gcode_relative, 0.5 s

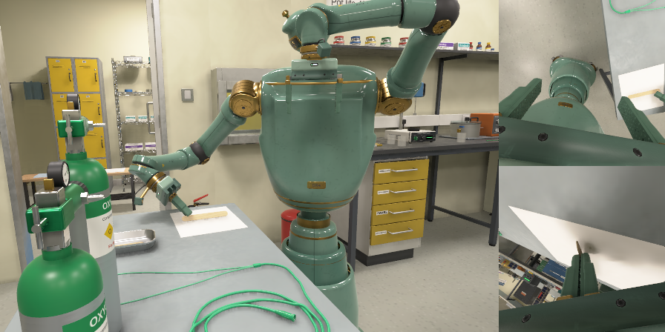R 256 -407 828, 13 73 -67, -71 -40 -57, 0. L 348 -23 1148, 0 0 -100, 0 -100 0, 110. Base. Camera 1227 -61 1159, -97 -14 -18, -14 99 -2

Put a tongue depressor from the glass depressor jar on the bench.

T1 G91 G1 X0.0 Y0.0 Z-0.3 A0.0 B0.0 C0.0 S12.5
